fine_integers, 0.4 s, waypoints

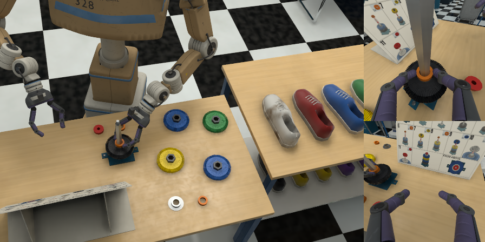R 425 -138 147, 60 46 -66, 60 -80 0, 62, tips 0 -40 146, 0 39 147. L 395 107 80, 67 -49 -57, -59 -81 0, 32, tips 0 25 146, 0 -24 146. Base. Camera 1205 317 1381, -59 1 -81, -11 99 9
42492,-13801,14729,-25067,-8405,-11305,6164,0,-3963,14601,0,3861,14677,39453,10740,8038,24229,-7985,12778,3225,0,2518,14633,0,-2367,14572,0,0,0

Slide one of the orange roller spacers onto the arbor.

42506,-13765,14739,-25078,-8416,-11303,6210,0,-4018,14585,0,3935,14673,35903,13884,8719,24335,-7787,12887,7211,0,4632,14633,0,-4483,14673,-2,3,0
